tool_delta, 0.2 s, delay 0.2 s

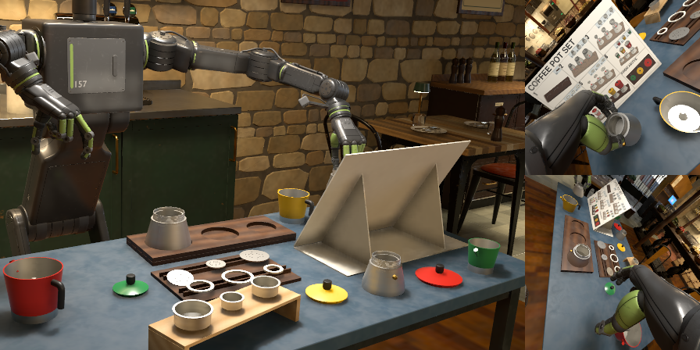R -392 314 1292, -1 100 0, 100 1 -3, 86, tips 15 -4 124, 24 97 126, 6 97 126, -10 40 66, -21 39 60. L 239 423 1710, 0 100 0, -39 -1 92, 41, tips 15 -19 124, 24 -75 125, 6 -75 125, -9 -41 58, -21 -41 52. Base. Camera 567, 2 26 97, 100 -6 0

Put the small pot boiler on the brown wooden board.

R500500500t500499500i500501500m500500500r500500500l500500499 L608468487500501513485t501487498i499507499m500508498r499498498l500499499 B500500500
